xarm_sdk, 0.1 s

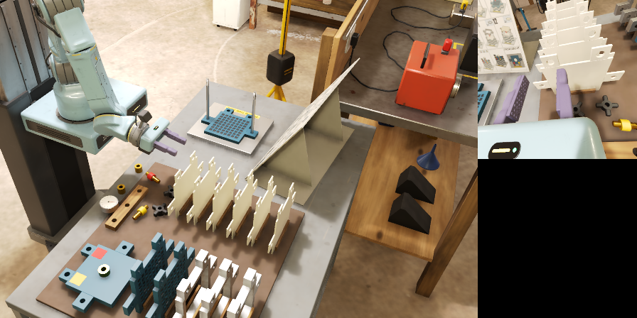R 526 -181 164, 98 2 -21, 3 -100 2, 42. Base. Camera 1028 -969 962, -28 69 -66, 91 40 4
arm.set_servo_cartesian([526.1, -180.9, 163.6, 175.7, -77.8, 5.8])
arm.set_gripper_position(496)
base.move(0.0, 0.0, 0.0)

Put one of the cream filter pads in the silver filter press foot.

arm.set_servo_cartesian([527.5, -179.4, 163.2, 178.3, -77.8, 2.3])
